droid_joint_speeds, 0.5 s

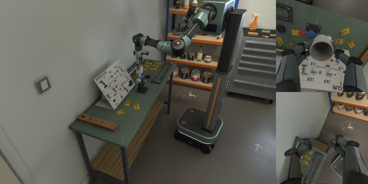R joints 8 39 122 27 -97 161, 513 -389 370, 48 -17 -86, -74 -60 -29, 33, tips 0 -26 145, 12 25 147, -12 24 147. L joints 10 56 86 55 -97 -71, 445 546 286, 0 0 -100, -38 92 0, 50, tips 0 34 145, 12 -33 147, -12 -33 146. Torso joints 900. Base. Camera -381 1655 979, 50 -65 -57, -81 -59 -3

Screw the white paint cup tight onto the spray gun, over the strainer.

[0.00, 0.00, 0.00, 0.00, 0.00, 0.00, 0.73, 0.000, 0.000, 0.000, 0.000, 0.000, 0.000, 0.000, 0.000, 0.000, 0.01, -0.01, -0.01, -0.01, -0.01, -1.93, 0.72, 0.000, 0.000, 0.000, 0.000, 0.000, 0.000, 0.000, 0.000, 0.000, 0.000, 0.000, 0.000, 0.000]
